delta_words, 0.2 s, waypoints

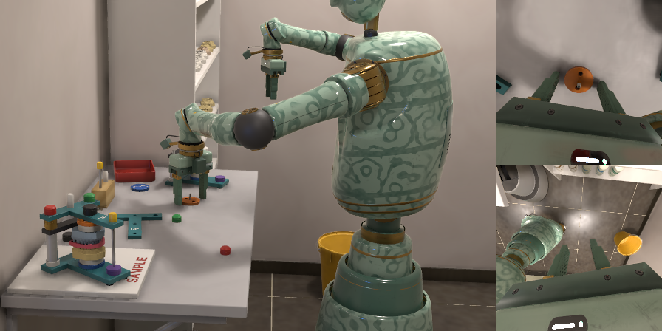R 91 445 2421, 1 100 -1, -27 1 96, 40. L -134 621 1841, 0 100 0, 73 0 68, 72. Base. Camera 1486, 1 28 96, 100 -3 0

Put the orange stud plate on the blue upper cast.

R right 0 L near 1 close 40 B500500500
